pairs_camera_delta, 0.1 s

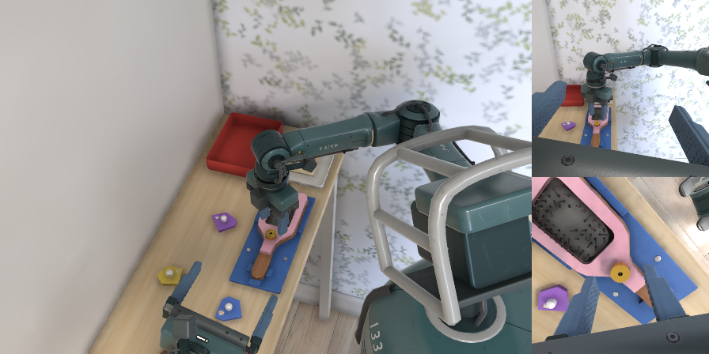R 16 93 1404, 4 69 73, 64 54 -55, 48. L -48 161 965, 37 -64 67, 91 38 -14, 110. Base. Camera 1170, -4 -68 -73

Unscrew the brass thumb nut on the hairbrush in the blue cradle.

R: position x=-4 y=+19 z=+17 rotation rx=+0.0 ry=-0.3 rz=-0.4 grip=-10 | L: position x=+0 y=+0 z=+0
